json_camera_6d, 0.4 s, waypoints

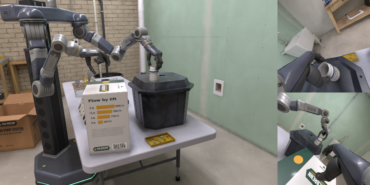R -202 -131 1088, 42 81 41, 81 -54 23, 67, tips 15 6 125, 24 88 125, 7 87 125, -10 40 66, -21 39 59. L 94 -154 1247, 5 96 27, -70 -16 70, 41, tips 15 -18 124, 24 -74 125, 7 -74 125, -10 -43 56, -22 -42 51. Base. Camera 1107, -4 -96 -28
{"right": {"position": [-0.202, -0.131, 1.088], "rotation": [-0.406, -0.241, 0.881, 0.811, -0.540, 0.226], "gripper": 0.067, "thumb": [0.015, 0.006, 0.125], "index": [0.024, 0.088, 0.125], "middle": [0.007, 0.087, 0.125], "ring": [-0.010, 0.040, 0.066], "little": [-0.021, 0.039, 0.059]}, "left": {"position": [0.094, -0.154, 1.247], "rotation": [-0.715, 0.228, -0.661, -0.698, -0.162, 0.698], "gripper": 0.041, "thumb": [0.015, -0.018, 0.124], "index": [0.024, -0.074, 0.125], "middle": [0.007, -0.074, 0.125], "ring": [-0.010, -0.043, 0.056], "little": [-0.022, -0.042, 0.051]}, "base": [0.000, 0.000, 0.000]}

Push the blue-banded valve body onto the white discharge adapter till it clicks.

{"right": {"position": [-0.201, -0.130, 1.088], "rotation": [-0.406, -0.243, 0.881, 0.812, -0.539, 0.226], "gripper": 0.067, "thumb": [0.016, 0.005, 0.124], "index": [0.024, 0.087, 0.126], "middle": [0.006, 0.087, 0.124], "ring": [-0.010, 0.040, 0.066], "little": [-0.021, 0.039, 0.059]}, "left": {"position": [0.094, -0.127, 1.255], "rotation": [-0.715, 0.226, -0.662, -0.698, -0.176, 0.694], "gripper": 0.026, "thumb": [0.019, -0.054, 0.113], "index": [0.022, -0.056, 0.121], "middle": [0.006, -0.057, 0.119], "ring": [-0.010, -0.043, 0.056], "little": [-0.021, -0.041, 0.052]}, "base": [0.000, 0.000, 0.000]}
